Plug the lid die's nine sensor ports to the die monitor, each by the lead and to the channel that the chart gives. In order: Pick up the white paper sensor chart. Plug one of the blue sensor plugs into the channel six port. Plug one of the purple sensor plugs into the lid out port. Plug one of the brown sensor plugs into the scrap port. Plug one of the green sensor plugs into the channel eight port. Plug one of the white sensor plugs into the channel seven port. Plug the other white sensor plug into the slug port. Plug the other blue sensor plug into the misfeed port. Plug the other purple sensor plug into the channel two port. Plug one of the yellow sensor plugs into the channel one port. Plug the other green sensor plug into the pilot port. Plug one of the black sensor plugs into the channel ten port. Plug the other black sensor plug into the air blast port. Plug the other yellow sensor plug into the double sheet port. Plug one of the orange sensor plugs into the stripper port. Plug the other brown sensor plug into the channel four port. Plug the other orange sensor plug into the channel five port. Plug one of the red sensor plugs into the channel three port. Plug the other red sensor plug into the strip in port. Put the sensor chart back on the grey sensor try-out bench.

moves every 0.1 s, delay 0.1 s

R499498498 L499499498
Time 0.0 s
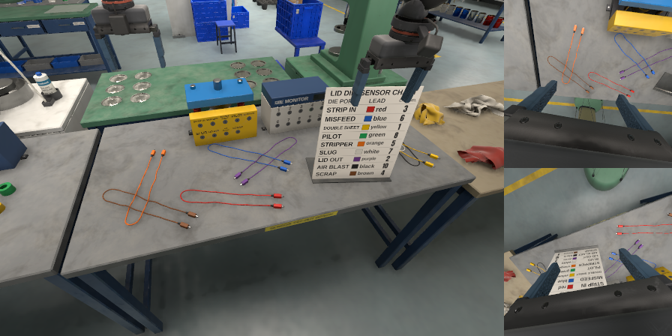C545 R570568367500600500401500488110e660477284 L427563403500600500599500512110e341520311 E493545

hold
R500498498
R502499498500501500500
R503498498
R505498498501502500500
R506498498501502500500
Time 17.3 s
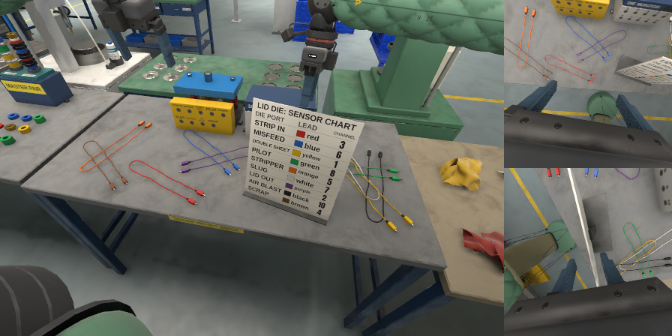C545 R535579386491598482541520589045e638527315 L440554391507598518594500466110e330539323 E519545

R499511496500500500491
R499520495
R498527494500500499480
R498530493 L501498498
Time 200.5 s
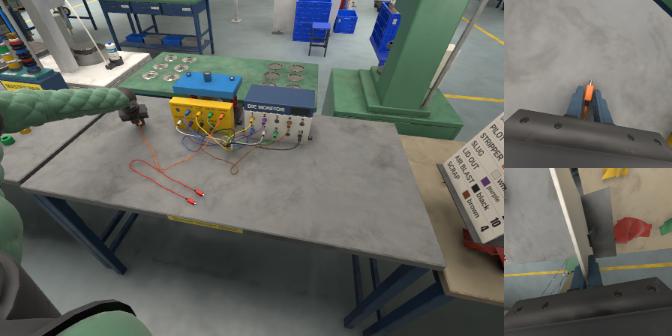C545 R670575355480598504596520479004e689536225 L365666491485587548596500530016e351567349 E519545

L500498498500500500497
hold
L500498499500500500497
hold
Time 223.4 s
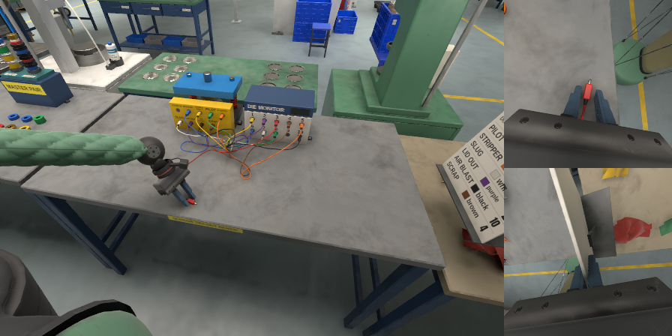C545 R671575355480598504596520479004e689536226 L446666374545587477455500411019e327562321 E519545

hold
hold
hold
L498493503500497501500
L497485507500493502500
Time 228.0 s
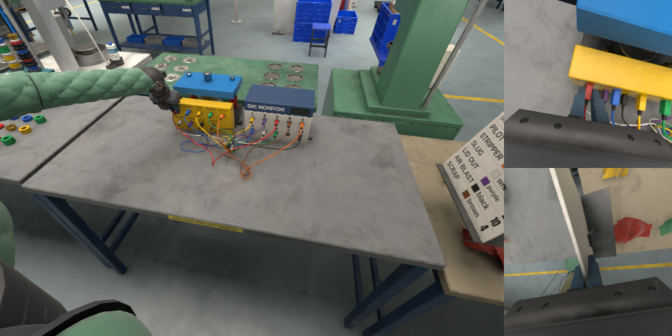C545 R671575355480598504596520479004e689536227 L416641479510587547598500478012e347559348 E519545

L499499500
L499499498
L499499497
hold
hold
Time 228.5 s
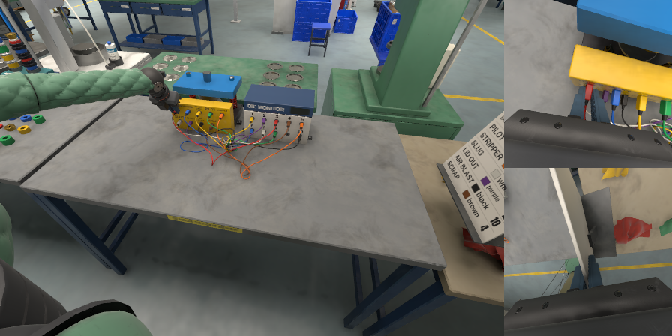C545 R670575355480598504596520479004e689536226 L416641478511587549598500479012e346559346 E519545

R494495497500498501500 L500499497499500500513
R486496498500495501500 L500498497499500500516
R474498499500492500500e497496517 L501493494
R464499500500489500500e497497518 L502486489499500500516
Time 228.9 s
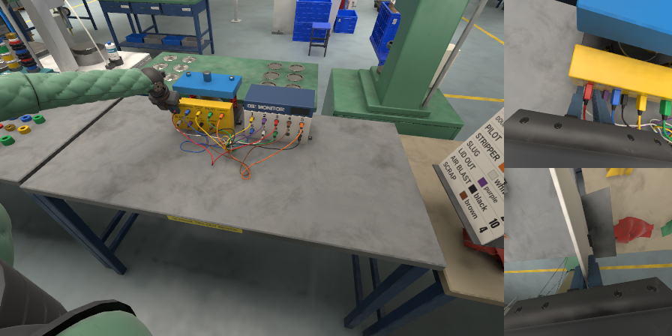C545 R667575355480598503596521484004e689536226 L416641478510587548598500479027e346559346 E519545

R451499500500484501500e496497523 L506477480497500501500
R442500500500481501500e495498528 L509473470495500501508
R437502501500480500500e493496533 L514471459493500501500
R437502500500480500500e492496535 L517474451491500502507
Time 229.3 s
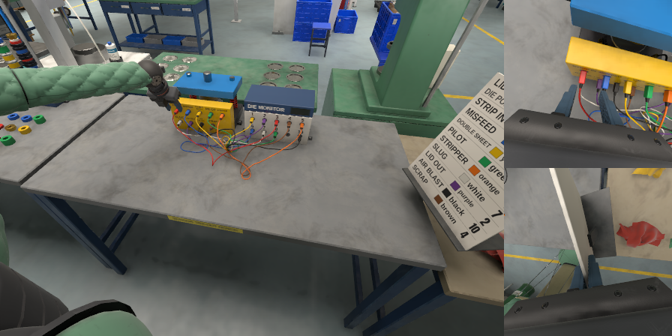C545 R646577355480598499598520506004e688535231 L419632469509589544598500479042e343556343 E519545

R436501501500479501500e490496539 L518476447490500502500
R437502501500479501500e489496540 L519478445490500502500
R438502500500480500500 L518479445491500502500
R436501500500479500500 L520478444490500502500
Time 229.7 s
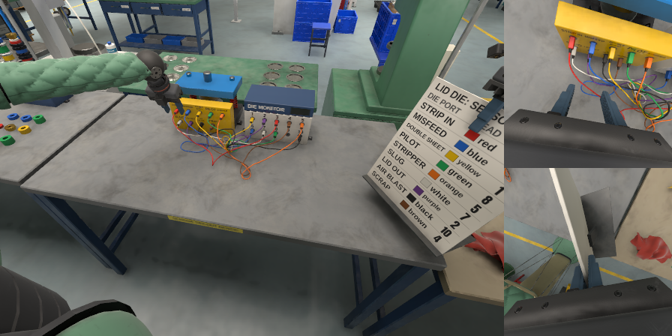C545 R620580356481598493591520535004e686533243 L427623447507594532598500479049e338553337 E519545

R437501500500479500500 L518480450491500502500
R437502500499480501500e479496550 L516482456492500501500
R437502500500480500500e477495550 L512487467494500501500
R436501500500479501500e473497553 L508490477495500501500
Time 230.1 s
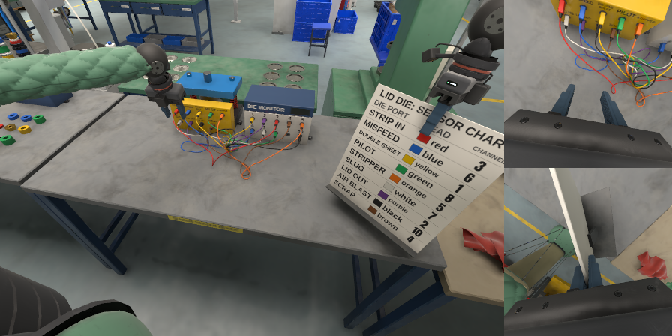C545 R594582357484598487577520560004e680532260 L433616428505597522598500479049e335551333 E519545

R438502500500480500500e471499553 L504494488
R439502501499481501500e468499553
R442502502500483500500e466498551
R445502503500485500500e465501549
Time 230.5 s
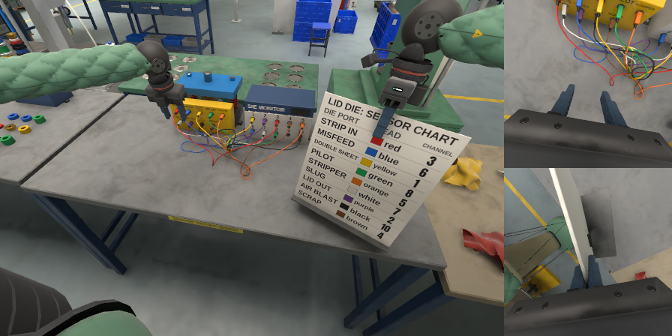C545 R569584358488598484557520580004e670530279 L435615424504598519598500479049e335551332 E519545

R449502505500488500500e465502546
R453503506499490501500e464502543
R455503507499491501500
R456503508499492500500
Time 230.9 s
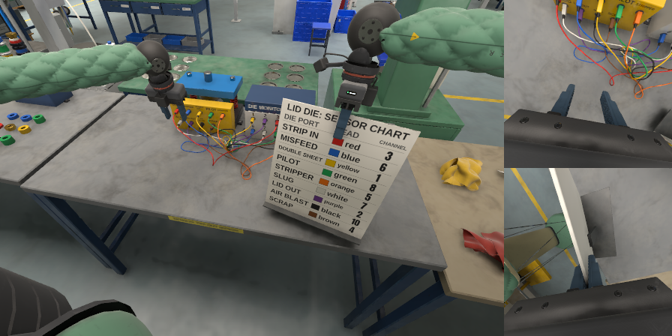C545 R548587361491598482543520588004e658529296 L435615424504598519598500479049e336551332 E519545

R460503507500493500500
R466504506500494500500
R475506503499496500500 L501498498
R484506501499497500500
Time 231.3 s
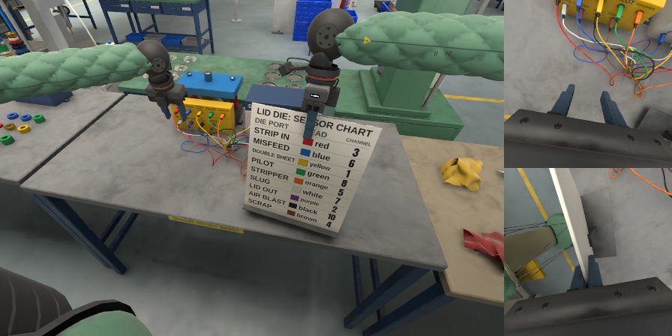C545 R532590365493598482534519592004e646531308 L435615424504598519598500479049e336551332 E519545

R492506500
R498505499
R501503498
R501500498
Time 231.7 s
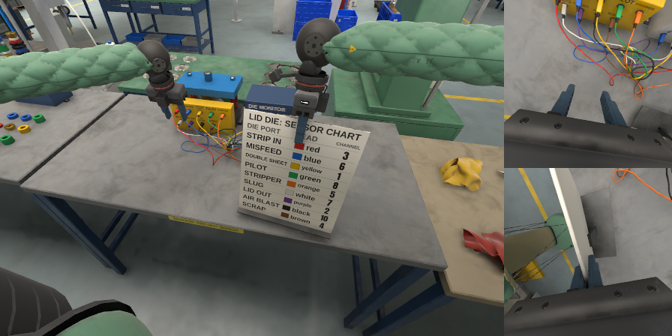C545 R529594365494598482532519593004e642533312 L435615424504598519598500479049e336551332 E519545

R500498499
hold
R500496498499500500500
hold
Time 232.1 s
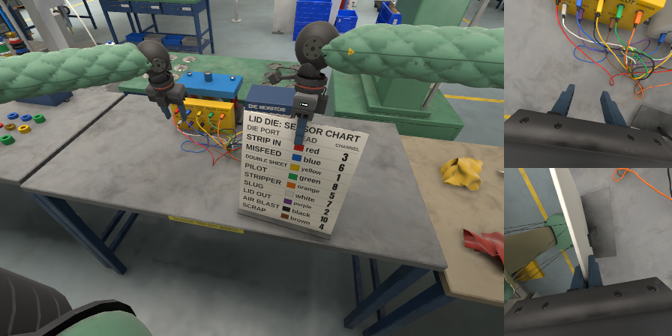C545 R529595365494598482532519593004e642533312 L435615424504598519598500479049e336551332 E519545

hold
hold
R502496498 L502497498
R503496498
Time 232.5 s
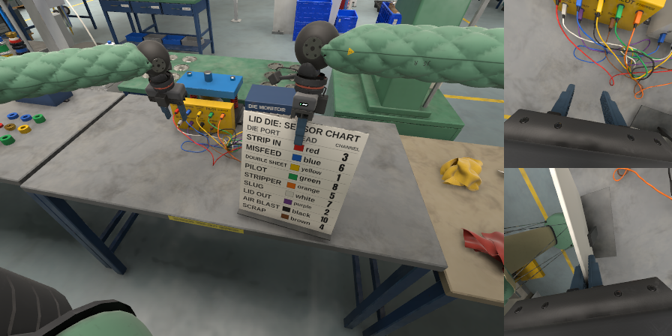C545 R529595365494598481532520593004e642533312 L435615424504598519598500479049e336551332 E519545

R503496498 L502497498
R502496498
L501498498
hold
R501496499
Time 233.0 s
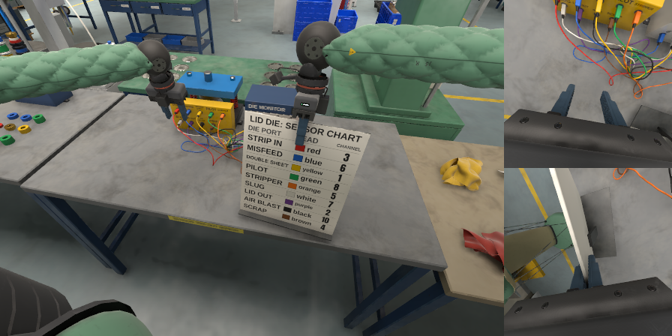C545 R529595365494598481532520593004e642533312 L436615424504598519598500479049e336551332 E519545

R501496502499500500500
R502496505
R503497513
R504497520e491505508
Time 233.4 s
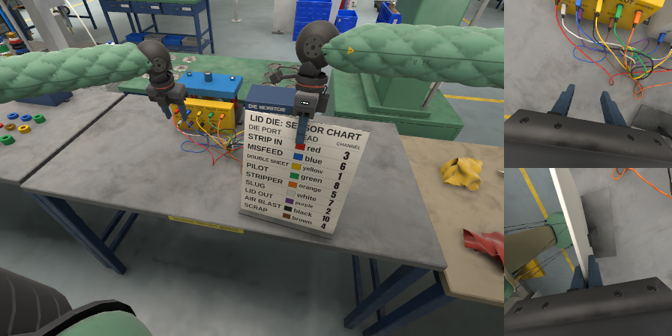C545 R530595367494598480532520592004e642534312 L436615424504598519598500479049e336551332 E519545

R505496524e488504510
R505496524e489503509
R504496519e489504509
R503496511e490504508
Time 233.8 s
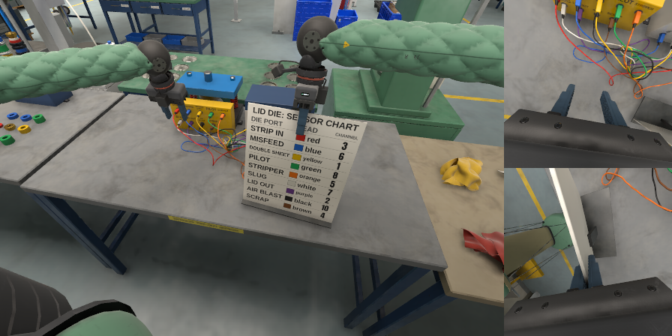C545 R532596377494598481532520592004e639534314 L436615424504598519598500479049e336550332 E519545

R502498504e493505506
R501501500e495508505
R501501498e495507505
Re494504505
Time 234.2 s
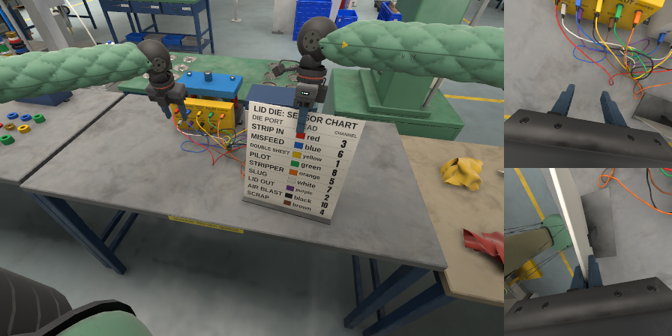C545 R532597379494598481532520593004e638535315 L436615424504598519598500479049e336550332 E519545

hold
hold
hold
hold
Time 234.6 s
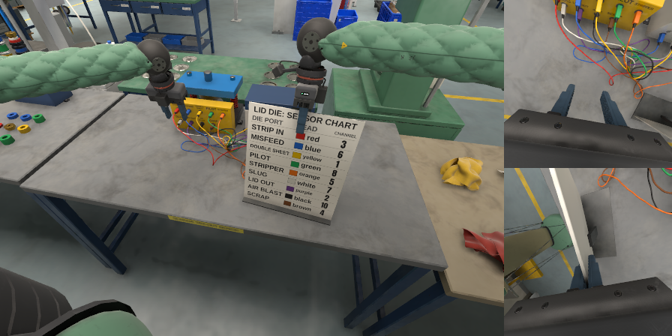C546 R532597379494598481532520592004e638535315 L436614424504598519598500479049e336550332 E519545

R501499498
R501502498
R500502498
hold
hold
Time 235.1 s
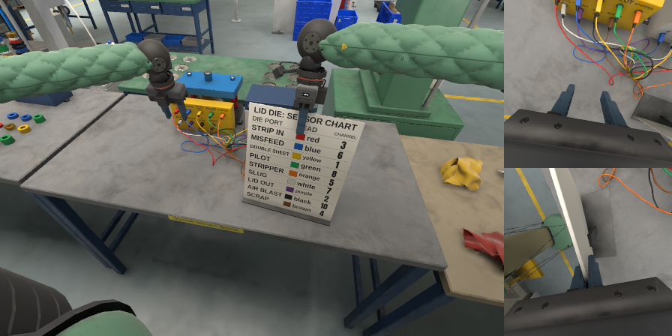C545 R532598379494598480532521592004e638535316 L436614424504598519598500479049e336551332 E519545

R501496499499500500500
hold
hold
R501496498500500500500
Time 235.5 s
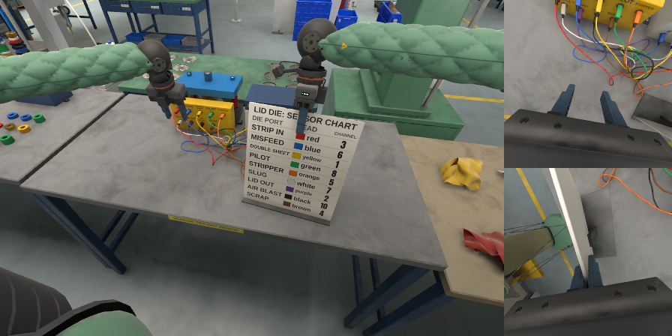C545 R532597380494598480532521592004e638535315 L436615424504598519598500479049e336550332 E519545

hold
hold
hold
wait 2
R500498498500500500526
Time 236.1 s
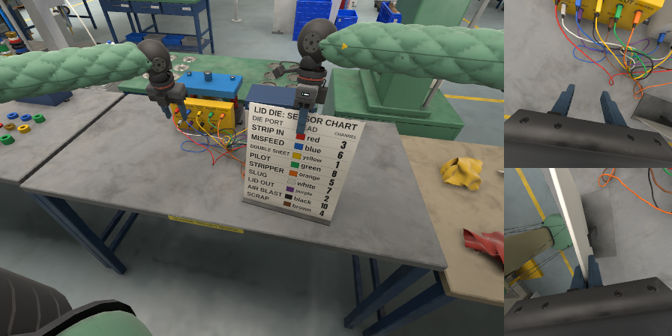C545 R532597379494598480532521592004e638535315 L436614424504598519598500479049e336550332 E519545

hold
hold
hold
hold
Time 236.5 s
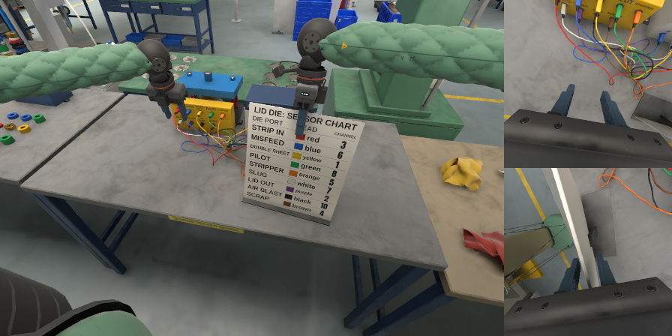C545 R532597379494598480532521592030e638535316 L436614424504598519598500479049e336551333 E519545

R501497500
R501493501
R502483502
R503472503
